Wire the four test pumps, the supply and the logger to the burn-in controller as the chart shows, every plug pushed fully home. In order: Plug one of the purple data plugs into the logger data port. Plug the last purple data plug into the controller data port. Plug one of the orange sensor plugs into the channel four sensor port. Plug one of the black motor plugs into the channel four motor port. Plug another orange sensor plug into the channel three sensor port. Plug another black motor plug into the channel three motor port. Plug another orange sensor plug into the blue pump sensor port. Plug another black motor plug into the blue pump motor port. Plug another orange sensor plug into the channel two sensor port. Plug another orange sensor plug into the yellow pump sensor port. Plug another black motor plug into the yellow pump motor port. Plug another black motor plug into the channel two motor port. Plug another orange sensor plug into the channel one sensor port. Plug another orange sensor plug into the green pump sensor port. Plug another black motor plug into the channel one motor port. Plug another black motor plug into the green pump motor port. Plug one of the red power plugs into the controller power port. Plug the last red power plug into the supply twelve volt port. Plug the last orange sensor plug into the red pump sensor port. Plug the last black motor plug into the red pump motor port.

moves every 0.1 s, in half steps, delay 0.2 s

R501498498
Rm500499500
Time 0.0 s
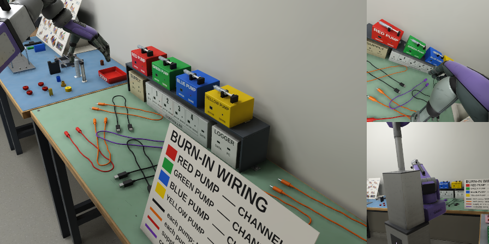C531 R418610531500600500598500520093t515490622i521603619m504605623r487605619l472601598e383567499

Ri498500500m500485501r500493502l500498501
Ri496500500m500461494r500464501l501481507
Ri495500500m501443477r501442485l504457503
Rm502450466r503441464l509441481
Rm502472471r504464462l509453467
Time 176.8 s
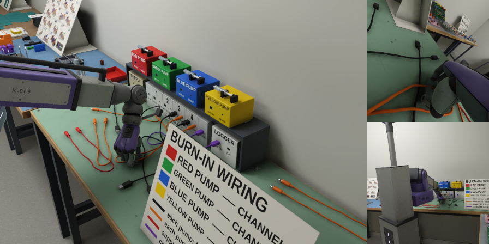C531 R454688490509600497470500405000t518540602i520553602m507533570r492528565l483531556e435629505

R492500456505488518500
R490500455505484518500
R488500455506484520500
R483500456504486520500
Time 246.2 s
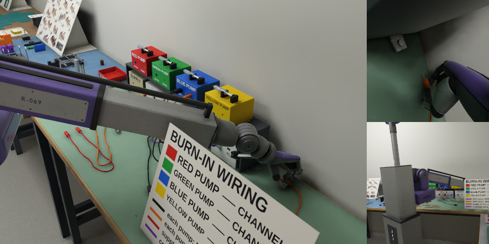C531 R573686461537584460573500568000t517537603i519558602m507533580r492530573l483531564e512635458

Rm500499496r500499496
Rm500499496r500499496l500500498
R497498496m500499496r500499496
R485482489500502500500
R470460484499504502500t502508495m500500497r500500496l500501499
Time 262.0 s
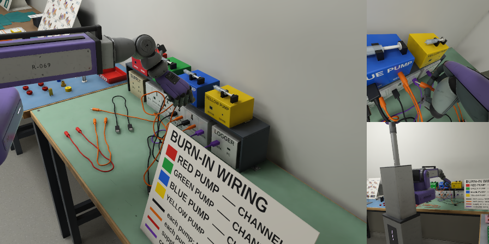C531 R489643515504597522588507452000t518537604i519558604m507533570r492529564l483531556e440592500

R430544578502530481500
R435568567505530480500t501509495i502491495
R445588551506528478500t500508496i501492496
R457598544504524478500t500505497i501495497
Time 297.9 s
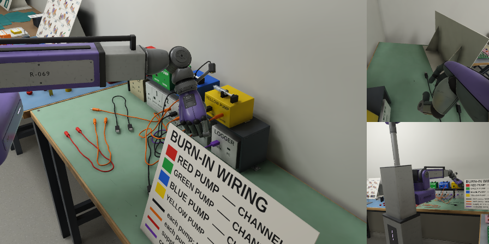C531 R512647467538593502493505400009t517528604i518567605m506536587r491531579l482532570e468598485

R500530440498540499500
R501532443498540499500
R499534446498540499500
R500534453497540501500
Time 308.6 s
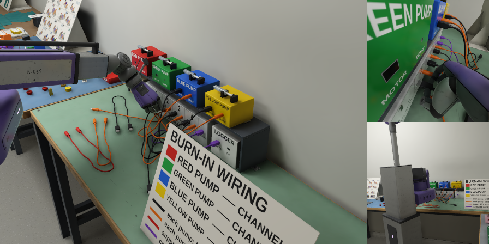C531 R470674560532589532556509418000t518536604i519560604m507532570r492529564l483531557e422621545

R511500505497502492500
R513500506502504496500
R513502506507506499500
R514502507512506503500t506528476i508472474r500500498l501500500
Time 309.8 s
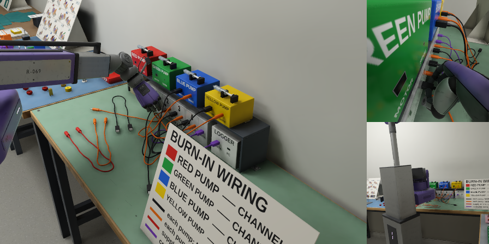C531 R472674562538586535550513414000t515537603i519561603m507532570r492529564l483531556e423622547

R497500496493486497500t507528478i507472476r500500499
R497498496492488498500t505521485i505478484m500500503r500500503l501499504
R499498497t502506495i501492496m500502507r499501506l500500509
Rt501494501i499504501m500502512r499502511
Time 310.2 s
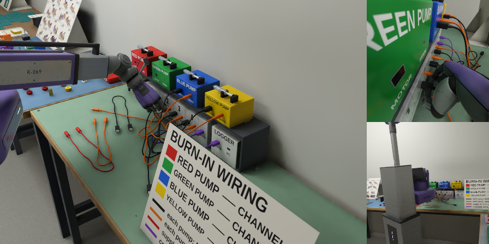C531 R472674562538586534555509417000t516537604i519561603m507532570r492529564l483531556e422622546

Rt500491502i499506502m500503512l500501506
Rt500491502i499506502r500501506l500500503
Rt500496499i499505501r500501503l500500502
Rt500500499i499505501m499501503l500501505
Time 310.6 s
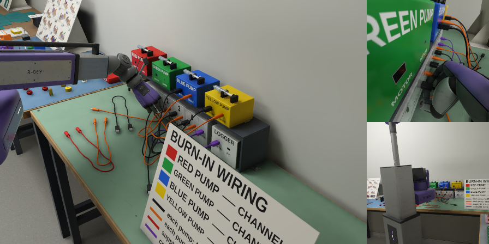C531 R471674562537587534556508417005t517530605i518565605m507535583r491531575l483531565e422622546

Rt500501499
hold
hold
R488482488
R474464476502502501500i499504501
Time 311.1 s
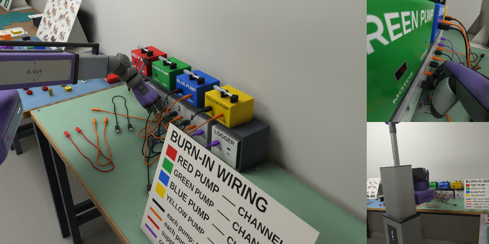C531 R471673562537587533556508417008t517528604i518567605m506536587r491532578l482532570e421622546

R458446458501508503500i500500501
R447438444497518505500i500498500
R445436434495526511500
R449442434494528513500i500498499
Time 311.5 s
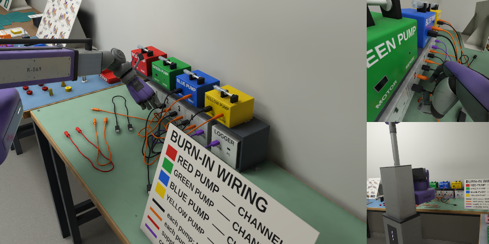C531 R466666556537587532553509415010t517528604i517569606m506536587r491532578l482532570e417617542

R461454442495524511500
R472468456497518507500
R485484475497512505500
hold
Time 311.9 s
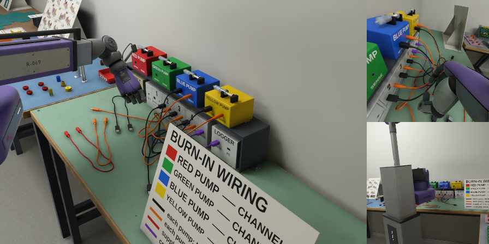C531 R456656544536590523537509408009t517528604i517568605m506536587r491532578l482532570e412606536

hold
hold
hold
B499500500
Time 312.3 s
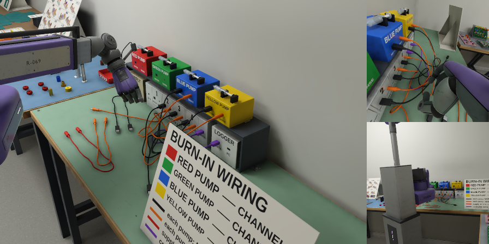C531 R455655542535591521534509406009t517528604i518568605m506536587r491532578l482532570e412604535

B491501500
B476504500
B460506500
B451507500
B451507500
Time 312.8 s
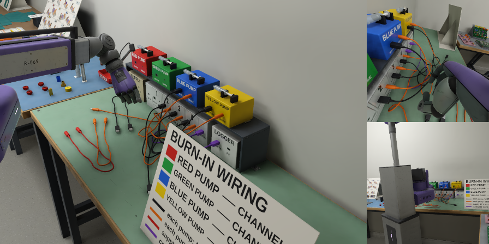C531 R452655542535591521534509406009t517528604i518568605m506536587r491532578l482532570e407604535

B459506500
B471504500
B487502500
B496505500
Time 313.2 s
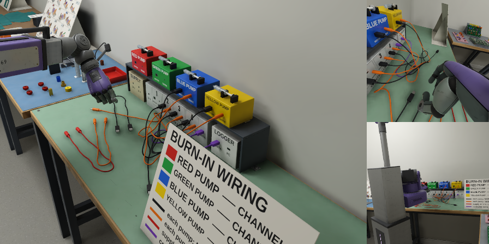C531 R430654541535591521534509406009t517528604i518568605m506536587r491532578l482532570e388604534

B497511500
B492520500
B488527500
B484533499
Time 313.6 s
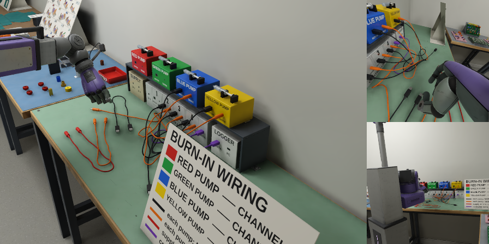C531 R427655543535591521534509406009t517528604i518568605m506536587r491532578l482532570e383604536

R499498497 B482539499
B480545499
B478549500
B476552499
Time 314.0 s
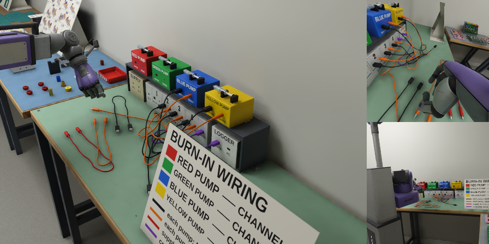C531 R418655555535591521533509406009t517528604i518568605m506536587r491532578l482532570e374604548

B476553499
B476554499
B476553500
B476551500
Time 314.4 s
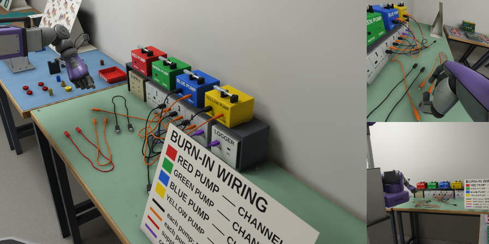C531 R404655574535591521533509406009t517528604i518568605m506536587r491532578l482532570e361604567

B478548499
B480545499
B482540500
B485533500
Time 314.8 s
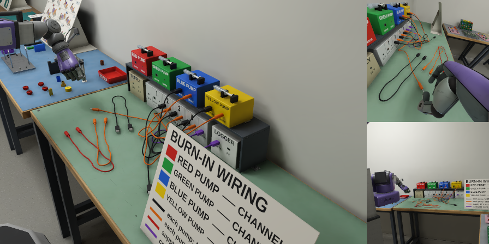C531 R390655593535591521533509406009t517528604i518568605m506536587r491532578l482532570e347604587

B488526499
B491519499
B495512500
hold
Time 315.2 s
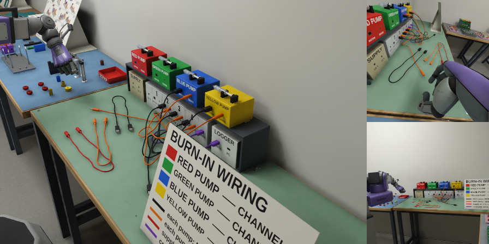C531 R381655607535591521533509406009t517528604i518568605m506536587r491532578l482532570e337603601

hold
hold
hold
hold
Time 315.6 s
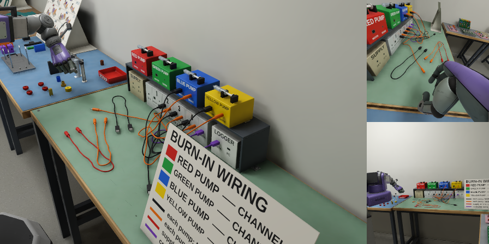C531 R380655609535591521533509406009t517528604i518568605m506536587r491532578l482532570e336603602

hold
hold
R510502487503508503500
R523506475504516506500
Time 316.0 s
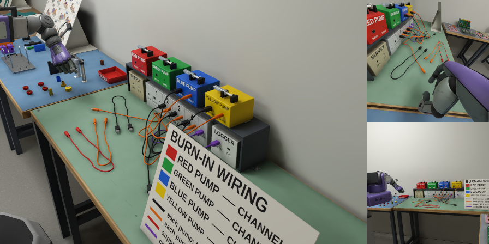C531 R380655609535591521533509406009t517528604i518568605m506536587r491532578l482532570e336604603

R537512462506526511500
R548514454508532515500
R552516449510536516500
R554516446510536516500
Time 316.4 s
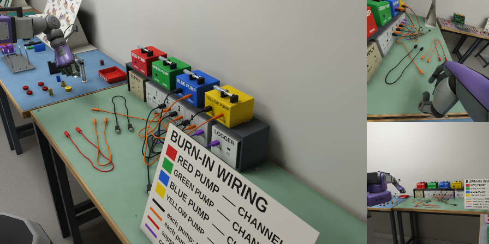C531 R386657603532593519517514403009t517528604i518568605m506536587r491532578l482532570e347604600

R554516446510536516500
R554516446510536516500
R554516446510538516500
R556518446510538516500
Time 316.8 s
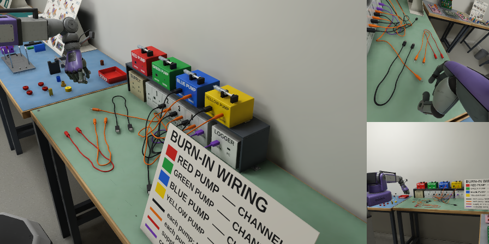C531 R395660594527594519494521402009t517528604i518568605m506536587r491532578l482532570e360604595

R554516446509536513500
R554516446509536513500
R554516446510536516500
R554516446510536516500
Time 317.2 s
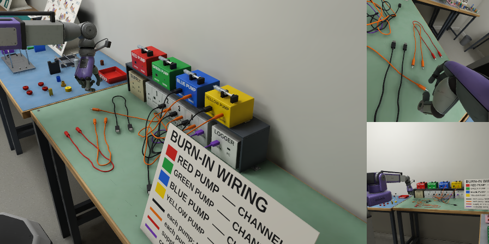C531 R406664584522596519467526409009t517528604i518568605m506536587r491532578l482532570e378605587

R554514446510536516500
R553512447510536516500
R553510447510536516500
R553508447508536517500
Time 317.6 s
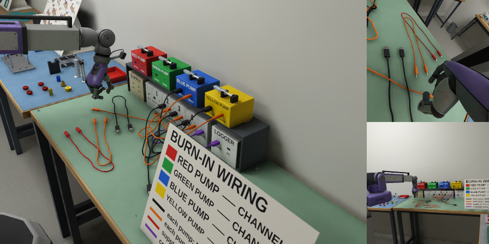C531 R417667573517596521443527422009t517528604i518568605m506536587r491532578l482532570e397607576

R551504447508536517500
R550502448508536517500
R550500450508536517500
R550502450509536519500
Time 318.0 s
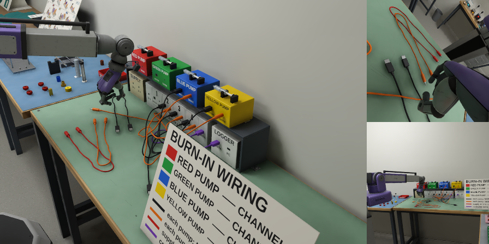C531 R427669563511597524423523441009t517528604i518568605m506536587r491532578l482532570e415609564

R548504454509534518500
R545510455508532515500
R533516467506524511500
R519522478505516509500
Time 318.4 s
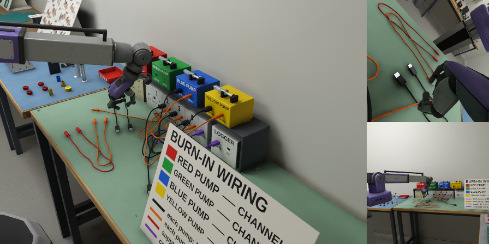C531 R437670554505596527408515463009t517528604i518568605m506536587r491532578l482532570e432612550

R508516488
hold
hold
hold
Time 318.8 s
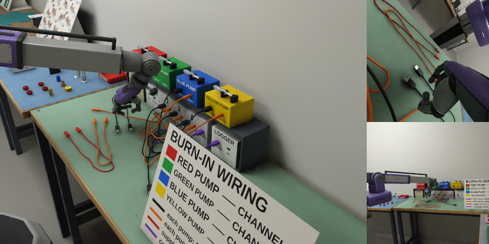C531 R441674550503596530404511473009t517528604i518568605m506536587r491532578l482532570e440617542

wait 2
R498496499
R498496499500502500500
hold
R498498499
hold
